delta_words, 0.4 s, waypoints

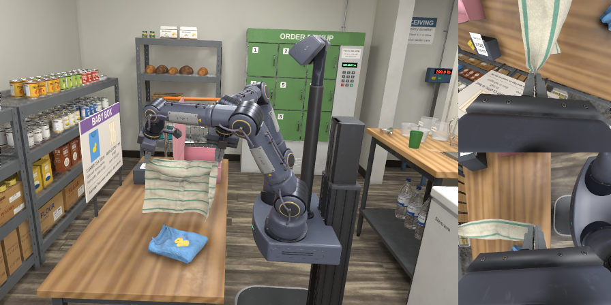R -26 405 1227, -15 91 37, 99 14 5, 3. L -290 419 1219, -25 90 36, -1 37 -93, 3. Base. Camera 666, 1 30 95, 100 -4 0

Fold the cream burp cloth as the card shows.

R right 3 down 17 away 37 tipnear 3 ccw 1 tipleft 2 open 3 L right 2 down 15 away 33 tipaway 1 ccw 1 tipleft 2 open 3 B500500500
